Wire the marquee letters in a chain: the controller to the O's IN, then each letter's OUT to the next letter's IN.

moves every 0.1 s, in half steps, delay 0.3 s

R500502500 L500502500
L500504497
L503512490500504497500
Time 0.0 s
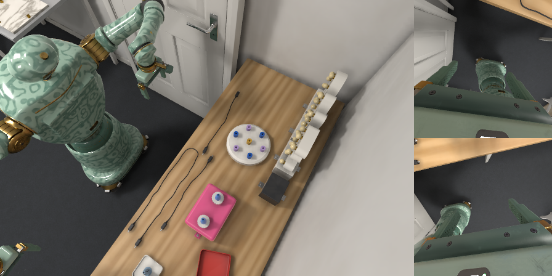C566 R350722237501600500450500413110e292673281 L442719404500600499450499413110e441682474

L508524477501510492500
L512540459503516488500
L512556442503522483500
Re498500501 L510570424500530480500e530546429
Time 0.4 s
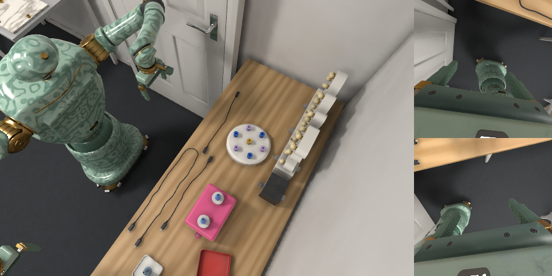C566 R350722237501600500450500413110e293673281 L442721403502600500449501414110e441682474

L502580410496536478500e531564419
L489588395490542480500e526578413
L469590382484544482500e518592408
L449588374478546484500e508606408
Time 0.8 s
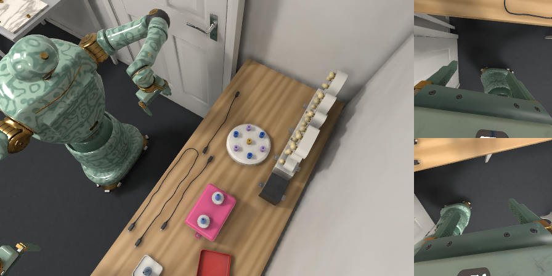C566 R350722237501600499450500413110e292673281 L445734389515599500434510426110e446688462

L428580372472546488500e494614413
L414564377467542492500e481618422
L407548387464536494500e470618431
L409532400462528498500e461612442
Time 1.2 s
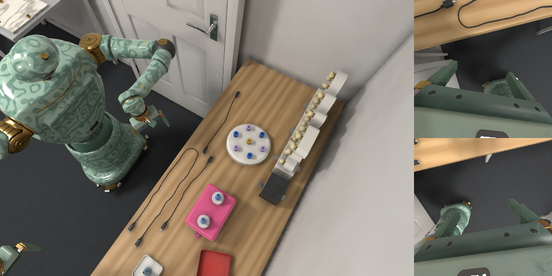C566 R350722237500600500450500413110e293673281 L438752363525595483415513449110e450707441

L415518416464522501500e457598454
L427506432468516501500e456582463
L442498450474510501500e461564474
L459496468481506501500e472544485
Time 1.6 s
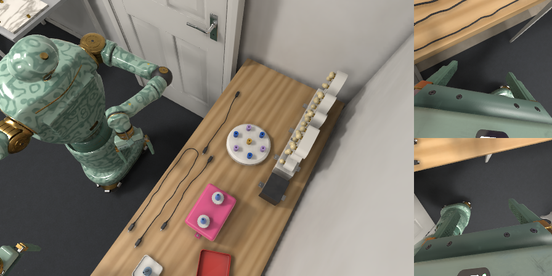C566 R350722237500600500450500413110e293673281 L419762340520587454405506469110e445732426

L478498484488504501500e483526493
L493500493
hold
hold
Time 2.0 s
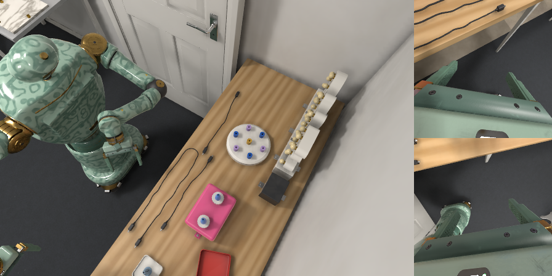C566 R350722237500600500450500413110e293673281 L408761330516578440403501475110e436745419

hold
hold
hold
L498504501
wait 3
R497498500 L500498500
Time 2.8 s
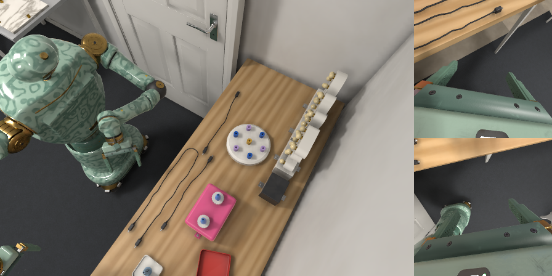C566 R350722237501600500450500413110e293673281 L408761330515577439403500476110e436747419

R496490501e500482507 L500490500e501482502
R497480502e503466510 L498480501e499466506
R498470504499500498500e504454512 L498470501e496456508
R497464502e504448512 L498464501e494450509
R497458500e507446513 L498456501e494444509
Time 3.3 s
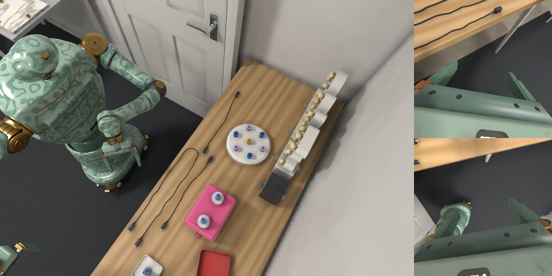C566 R350721237500600500450500413110e293671282 L408761330515578439403500476110e436746419

R499452498e509442513 L498450501499500498500e493440507
R498454501e508446511 L498454501e491444509
R498456501e507448510 L500456500e491446509
R498460501e507452510 L499460498e490450507
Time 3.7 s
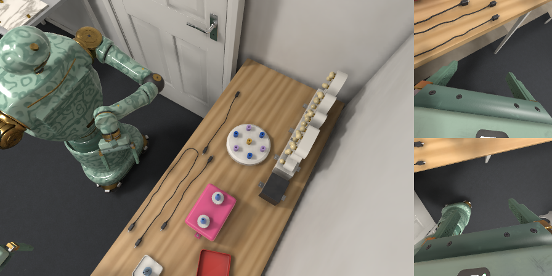C566 R350712238501600499450500413110e293660284 L408752330516577439403500476110e435735421

R499464498e506454508 L500464500e489454508
R499462498e506454508 L498464501e489454508
R500462500e506456508 L498464501e489454508
R500462500e506454508 L500462500e490450507
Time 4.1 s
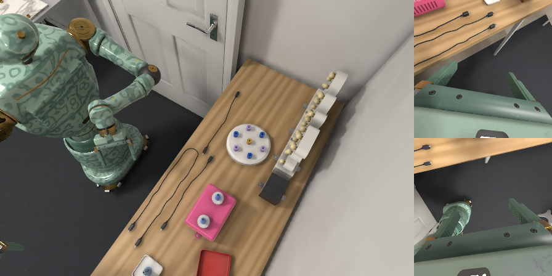C566 R349702238501600499450500413110e295649287 L408741330516577438403501476110e433723423

R498462501e506454508 L500460500e490450507
R500460500e506454508 L500460500e490452507
R500460500e507456507 L500462500e490452507
R499460498e507456507 L500460500e492450506
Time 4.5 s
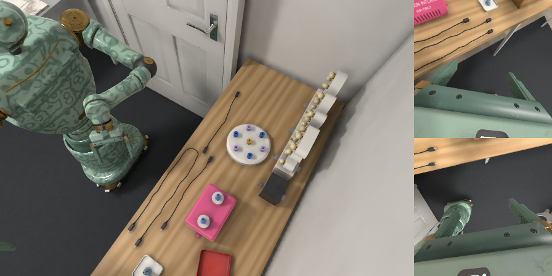C566 R350693238501600499450500413110e297639288 L408733330516577438403501476110e430713425

R499462498e507456507 L500462500e491454504
R500464500e507458507 L500462500e491456504
R498466501e506460505 L500464500e491456504
R499464498e507460507 L500464500e491456504
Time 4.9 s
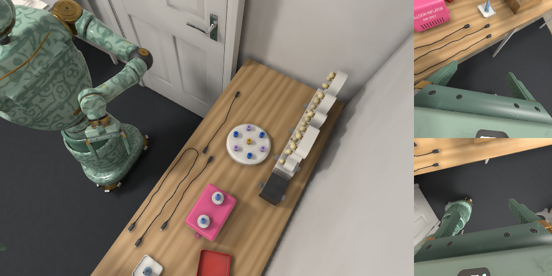C566 R350684238501600499450500413110e298629290 L408724330516577438403501476110e428702426

R499464498e509460506 L500464500e491456504
R500464500e509460506 L498464501501500502500e491456504
R500464500e509460506 L498464501e492456503
R500464500e509460506 L499464498e492458503
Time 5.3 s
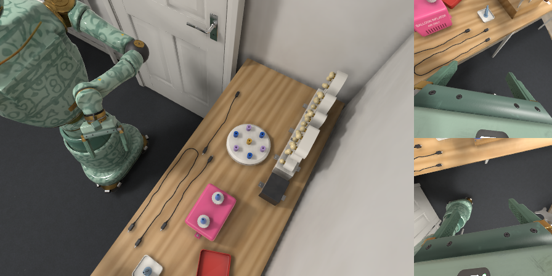C566 R350675237501600499450500413110e300620291 L408715330516577438403501476110e426693427

R500464500e509460506 L499464498e492458503
R500466500e512460506 L500464500e494458505
R500470500501500502500e511462505 L500470500e494460505
R500478500e508466501 L500480500e492466506
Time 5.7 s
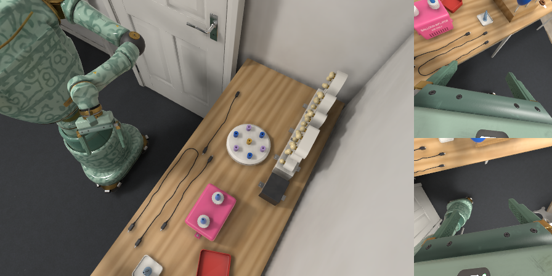C566 R350667237501600499450500413110e302612293 L408707330516578439403500476110e425683428

R500490500e507476503 L500490500e495480503
R499498498e506488505 L500498500
hold
hold
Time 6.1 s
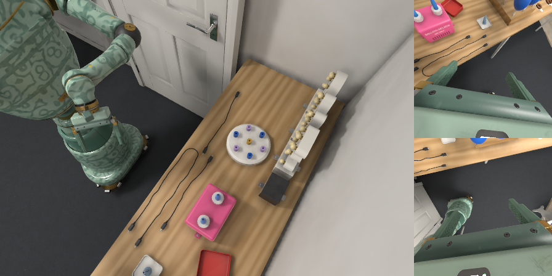C566 R350660238500600500450500413110e304604294 L408700330516577439403500476110e423675429

hold
hold
hold
B502501498
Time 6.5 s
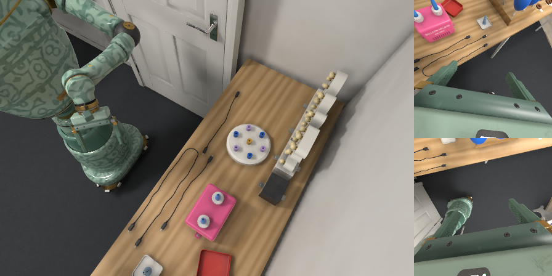C566 R350660237500600500450500413110e305602294 L408700330516578439403500476110e422674429

B504503495
B506505492
B508506490
B510507488
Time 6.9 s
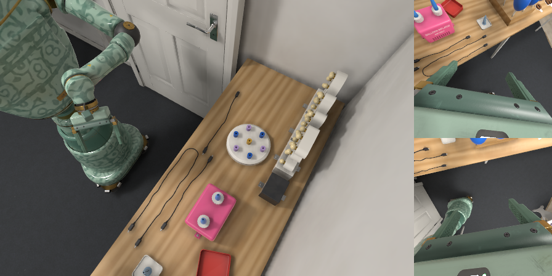C566 R350660237500600500450500413110e305602294 L408699330515577439403500476110e423674429

B511508486
B513509484
B515510481
B517512479
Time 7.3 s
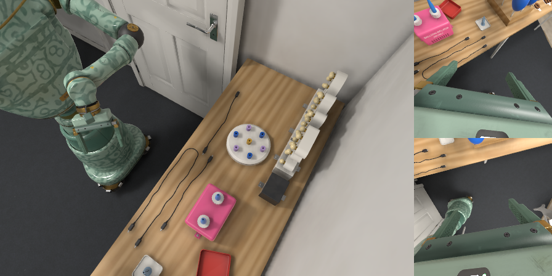C566 R349660237501600500448500415110e306602295 L410699327514578438402500479110e427674426

B518513477
B519514476
B521515474
B523515472
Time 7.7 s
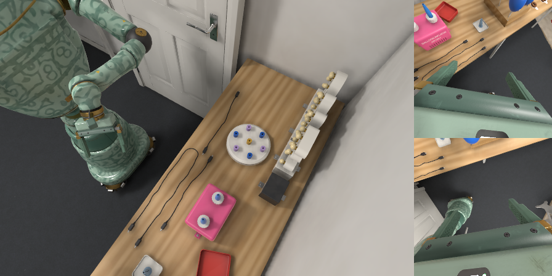C566 R346660236501600500443500418110e307602296 L412699323510578438401500484110e436674421

B524516470
B525517469
B526518468
B527519467
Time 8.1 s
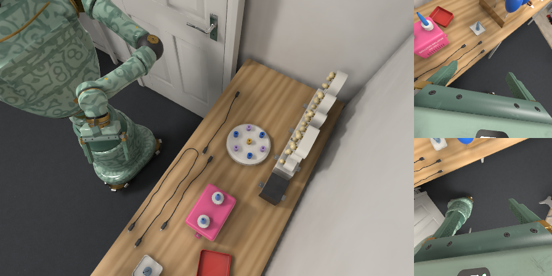C566 R344659235500600499437500423110e309602298 L416699316505577437400500492110e447674412

B527519466
B528519465
B529520465
B529520464
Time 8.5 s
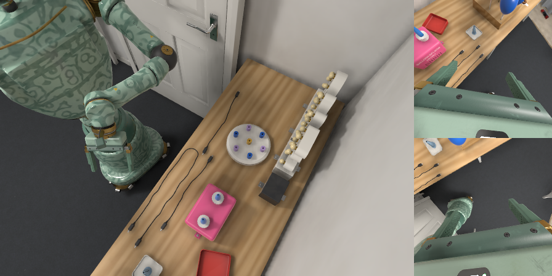C566 R340660234500600499429500429110e311602300 L420699308499578437400500502110e460674400

B529520464
B529520464
B529520464
B529520464
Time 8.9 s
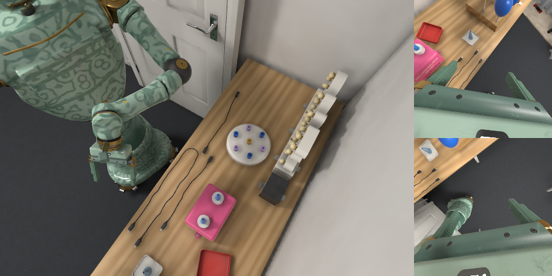C566 R335660233500600499422500437110e314602302 L423699298492578437401500513110e473674385

B529519464
B528519465
B527519466
B527519466
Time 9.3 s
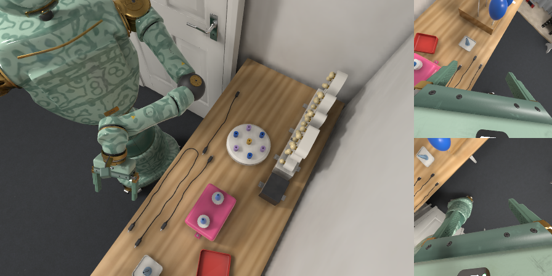C566 R331660233500600499416500446110e317602304 L425699288485578439403500523110e484674369

B527518467
B526518468
B524517470
B523516471
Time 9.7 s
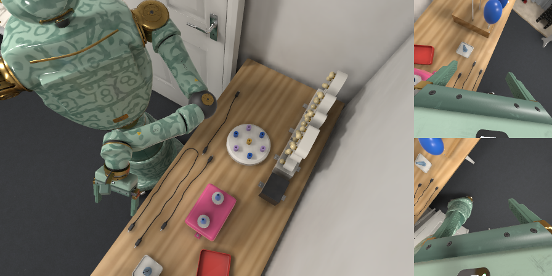C566 R326659233500600499410500456110e320602305 L426699278479578440406500534110e493674352

B522515473
B521515474
B519513476
B517512478
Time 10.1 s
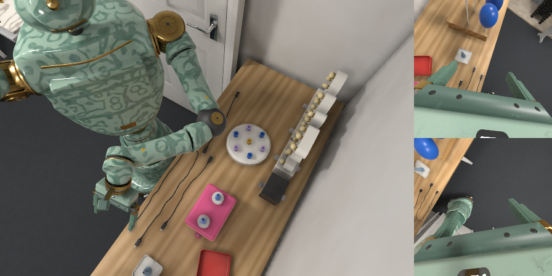C566 R323660233500600499407500464110e323602306 L426700269473578443409500542110e500674337

B515511481
B514510483
B513509484
B511508486
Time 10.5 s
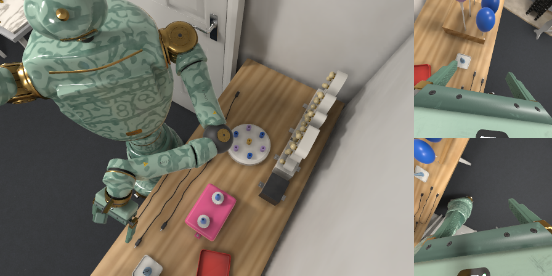C566 R320660234500600499404500471110e326602307 L425700262469578445413500549110e504674324

B508506489
B507505491
B505504494
B503502496
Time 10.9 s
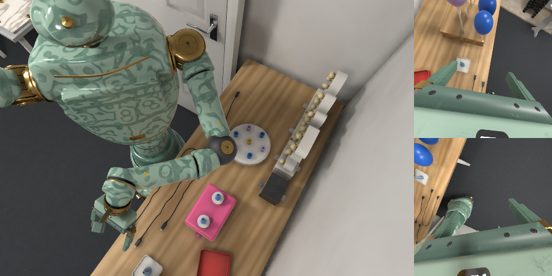C566 R318660235500600499403500476110e327602307 L424700257467578446415500553110e506674316

hold
hold
hold
hold
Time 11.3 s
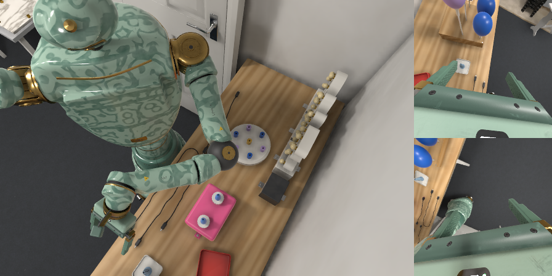C566 R317660235500600499402500478110e328602307 L424700255465578447416500555110e507674312

hold
L501528502502500499460
L501556502503500498460
L504576502505500497460
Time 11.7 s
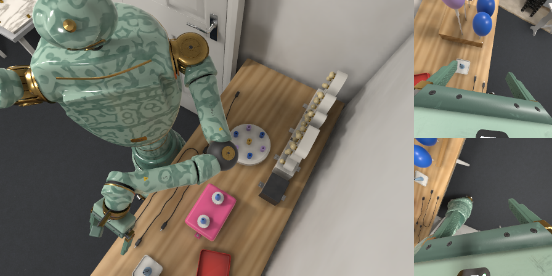C566 R317660235500600499402500478110e328602307 L424699255465578447416500555110e507674312

L504590502506500495460
L505608504506500495464
L503616505508500497500
L503618505509500496500
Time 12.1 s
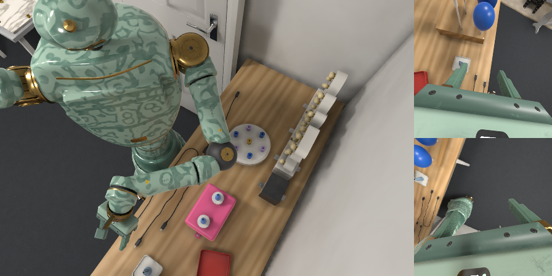C566 R317660235500600499402500478110e328602307 L424710255467579449416500555068e506679314

L504610502506500495500
L504596502505500497500
L504580502505498497500
L502564503505498497500
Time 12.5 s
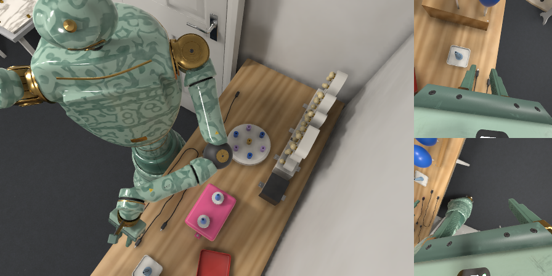C566 R317660235500600499402500478110e328602307 L425734256470584454416500555032e503689318

L502548503503500498500
L501526502
hold
hold
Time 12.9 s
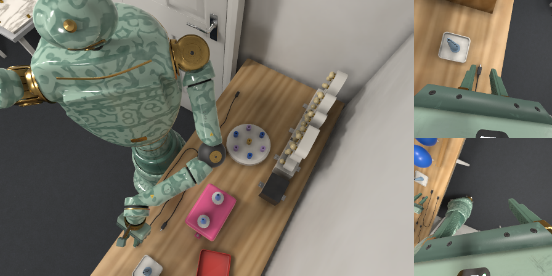C566 R317660235500600499402500478110e328602307 L426752256472586458416500554032e499696321

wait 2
L501520502
L503540500
L501554502500498500500e487512507
L502558503
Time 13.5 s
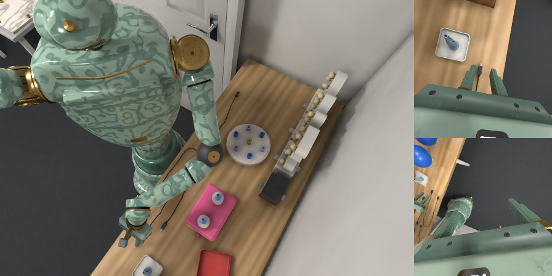C566 R317660235500600499402500478110e328602307 L426755256472587458416500554032e498697322

L502554503
L501546502
L503536500
L502528499
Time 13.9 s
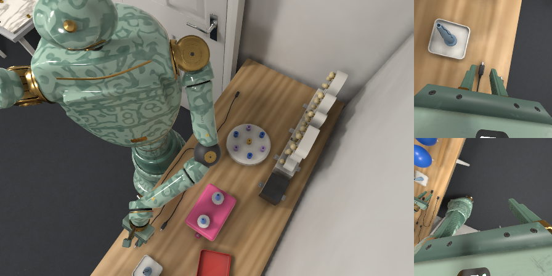C566 R317660235500600499402500478110e328602307 L426766256473587458416500554032e495700323

L500516500
hold
hold
hold
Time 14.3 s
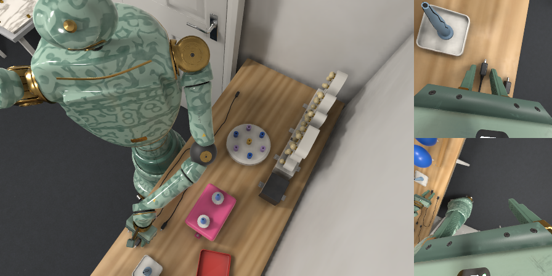C566 R317659235500600499402500478110e328602307 L427774256473587458416500554032e492702325

hold
L498504501
L498504501500500500468
L498502501
hold
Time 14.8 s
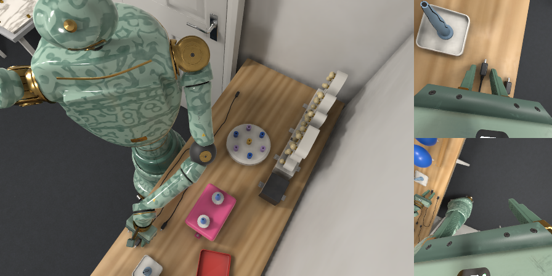C566 R317659235500600499402500478110e328602307 L427774256473586457416500554032e492702325

hold
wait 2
Le496506505
Le490522520
Le483534532
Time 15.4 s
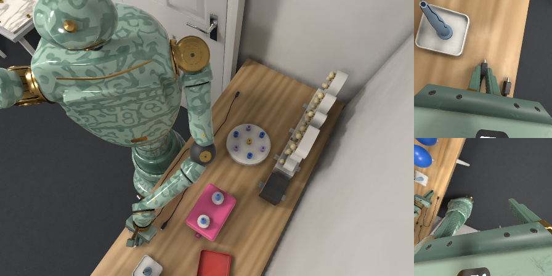C566 R317660235500600499402500478110e328602307 L427774256473587458416500554013e492702325

L500502500e477536536
Le472534537
L500500500500498500500e470530537
Le467528536
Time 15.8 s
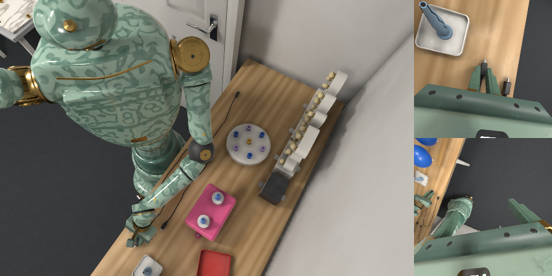C566 R317660235500600499402500478110e328602307 L427774256473587458416500554013e490706329

Le463524534
Le459520532
L500502500
Le487504509
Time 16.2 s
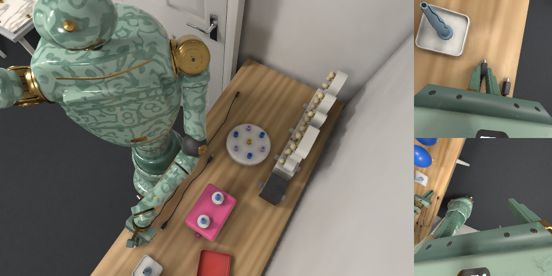C566 R317660235500600499402500478110e328602307 L427773256473587458415500553013e483713337

hold
hold
hold
L505474504
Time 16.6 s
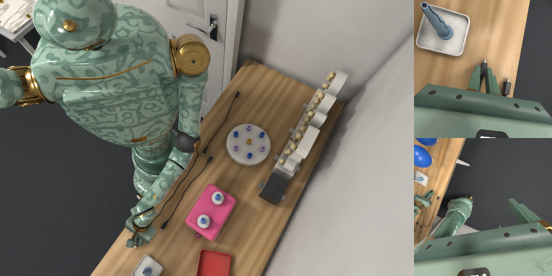C566 R317660235500600499402500478110e328602307 L427774256474587458415500553013e477715341

L510444507498502501500
L523422515497504502500
L539408526496508505500
L561406540491514509500
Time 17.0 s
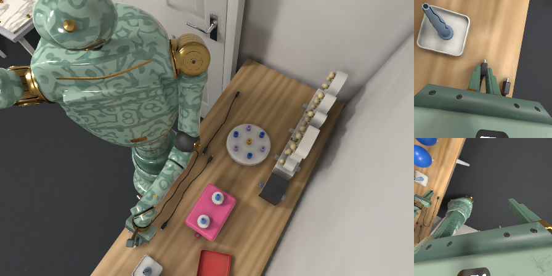C566 R317660235500600499402500478110e328602307 L427771257474587458415500553013e478716342

L580412553487518509500
L593418561487520512500
L600424564487522512500
L601426565486524515500
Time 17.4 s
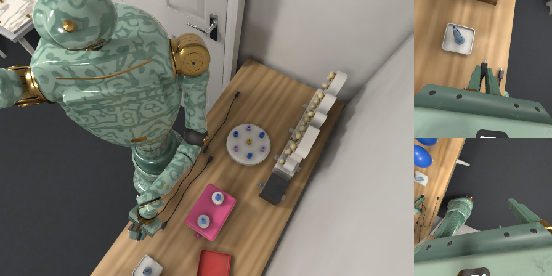C566 R316660235500600500402500478110e328602307 L435752262468584456419500558013e487720349

L599426567487526517500
L599426567487526517500
L602426567487524517500e608450575
L601426568487524517500e596442579
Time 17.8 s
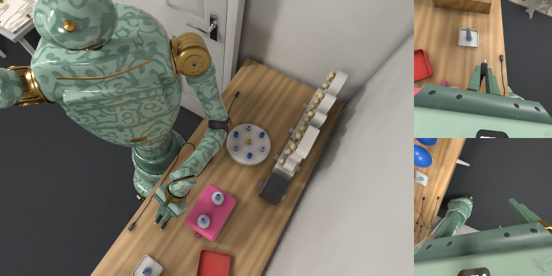C566 R317660235500600499402500478110e328602307 L456735276454575453429500570013e511720362

L602424570488524518500e584434580
L602424570490524520500e570430578
L601426568491524519500e557432572
L601430573492520516500e541436571
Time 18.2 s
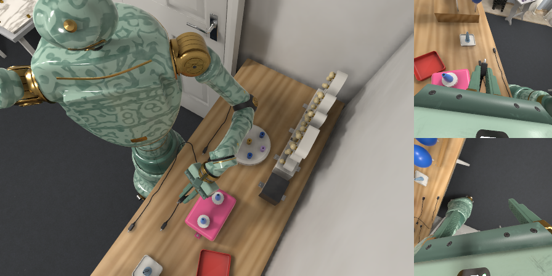C566 R317660235500600499402500478110e328602307 L478718291438564456442500582013e534710379

L603440579495514513500e526446575
L601462590497504507500e503462586
L597486600502492499500e480478598
L591510610506480491500e455492606
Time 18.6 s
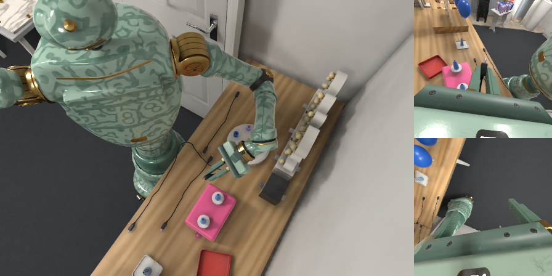C566 R317659235500600499402500478110e328602307 L500702306424553463456500590013e546696396

L586526613510474486500e440498605
L587534615512470482500
L587538615514468482500
L586538616516468484500
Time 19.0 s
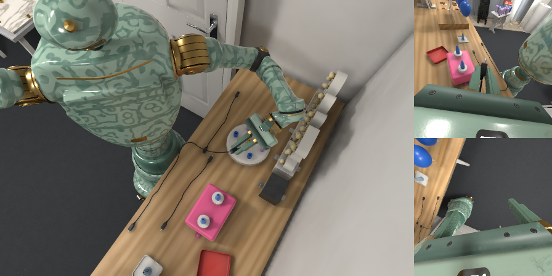C566 R317660235500600499402500478110e328602307 L520698327426553459451500587013e541691416

L586536616516466484500
L586536616517466486500
L587540617518464487500e448492537
L587546615517454490500e449508525
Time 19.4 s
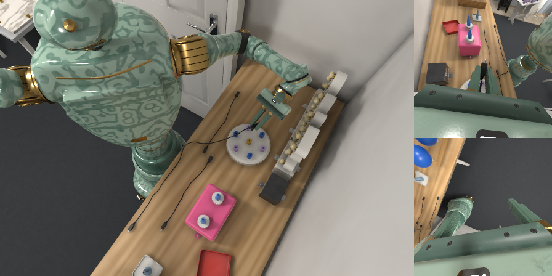C566 R317659235500600499402500478110e328602307 L539705352444565449432500574013e526689436

L589552611516444491500e451518513
L590562608515432494500e451532501
L589568601514422495500e455544488
L589574596512416499500e462552478
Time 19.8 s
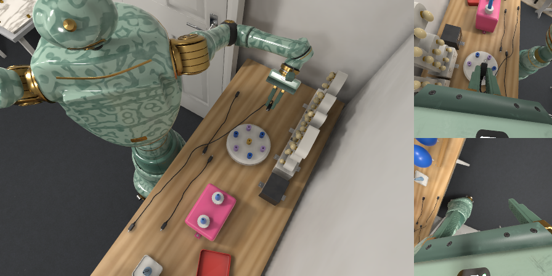C566 R317659235500600499402500478110e328602307 L557712377466576444414500551013e515688444

L587574597510414500500e473550470
L587576597510412500500e484546464
L586576599511412502500e495540462
L583578595510414503500e512534462
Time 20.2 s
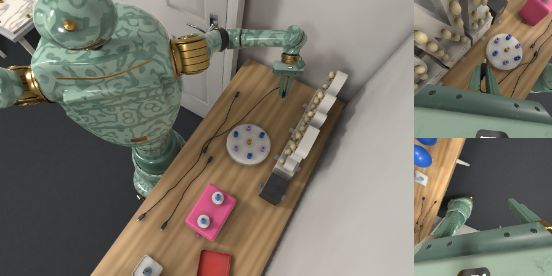C566 R317660235500600499402500478110e328602307 L576726399500581442400499499013e506696442

L582578587508420504500e525526463
L576576561507436503500e536518462
L567570535506454501500e542510462
L551556510504474499500
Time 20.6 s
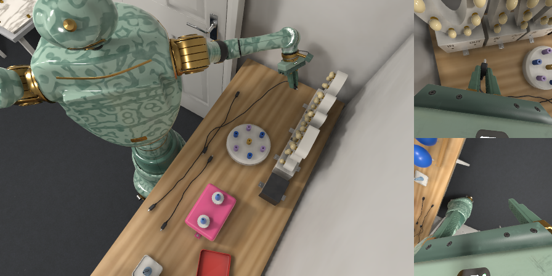C566 R317660235500600499402500478110e328602307 L595741420531585457420499439013e506704434

L535542494503488500500
L517524493
hold
L500502500
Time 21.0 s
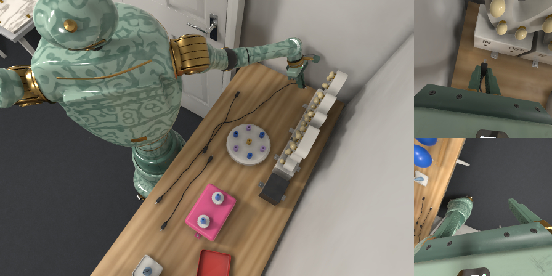C566 R317659235500600499402500478110e328602307 L609755428542586472446499416013e515707427

hold
hold
hold
hold
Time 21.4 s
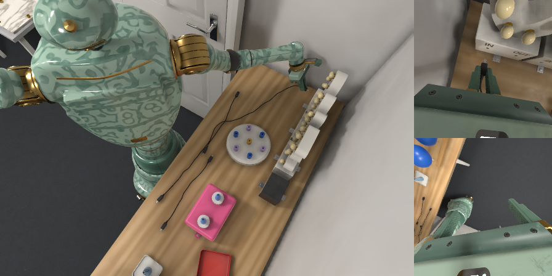C566 R317659235500600499402500478110e328602307 L611758427542587474448500415013e517707425

L513512491
L523522481500502500500
L523524481
L519520486
L511512492
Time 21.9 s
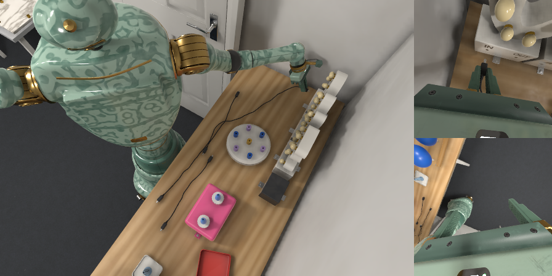C566 R316659235500600499402500478110e328602307 L613760426542587473447500415013e518706424

hold
hold
hold
hold
